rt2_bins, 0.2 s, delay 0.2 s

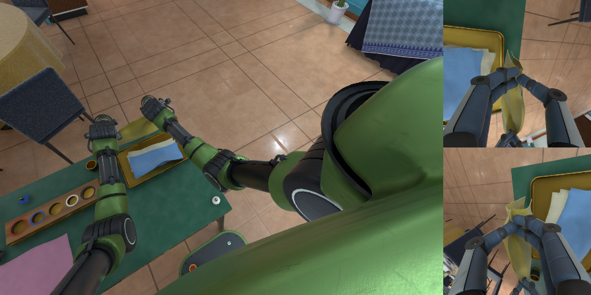R 771 -86 153, 36 -1 -93, -93 0 -36, 0, tips 0 -9 141, 12 2 144, -12 0 145. L 771 105 153, 36 0 -93, 93 0 36, 0, tips 0 8 143, 12 -5 144, -12 -5 145. Base. Head -32 60. Camera 93 -35 902, 42 -27 -87, -53 -85 0

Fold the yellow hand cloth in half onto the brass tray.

0 128 128 128 128 128 128 255 128 128 128 128 128 128 128 128 128 128 128 128 128 128 128 255 128 128 128 128 128 128 128 128 128 128 128 128 128 128
